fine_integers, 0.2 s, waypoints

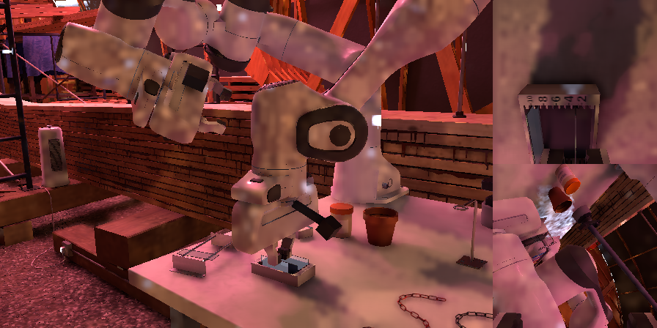R 563 -243 1128, -82 40 -42, -58 -62 53, 80. L 538 -119 890, 0 0 -100, 97 25 0, 16. Camera 1012 446 1200, -58 -79 -20, -81 59 -3
56304,-24323,112778,22067,-13204,-16473,8000,53800,-11918,88999,19171,24860,-16,1627

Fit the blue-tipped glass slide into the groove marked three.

56314,-24317,112784,22068,-13200,-16470,8000,53801,-11925,91499,19180,24878,-5,5627
